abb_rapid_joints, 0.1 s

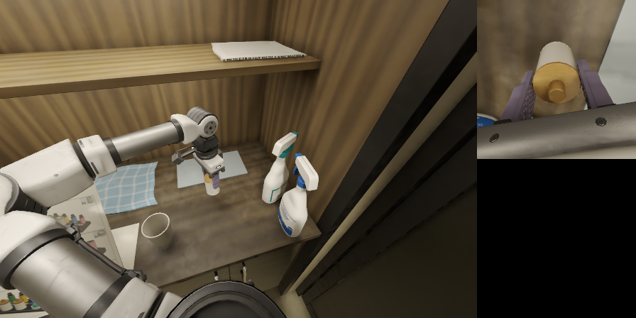R joints -64 108 86 119 73 84 5, 660 16 197, 2 0 -100, 87 50 1, 48. Torso joints 650. Base. Camera 253 -13 649, 74 -12 -67, -16 -99 0
MoveAbsJ [-63.8,108.1,86.3,119.0,73.1,84.0,5.2], vmax, fine, tool0;
g_MoveTo 47.7;
Set_torso [650.1];
Set_base [0.0,0.0,0.0];

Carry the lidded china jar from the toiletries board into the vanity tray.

MoveAbsJ [-72.4,108.9,81.8,127.6,70.5,84.5,4.4], vmax, fine, tool0;
g_MoveTo 41.2;
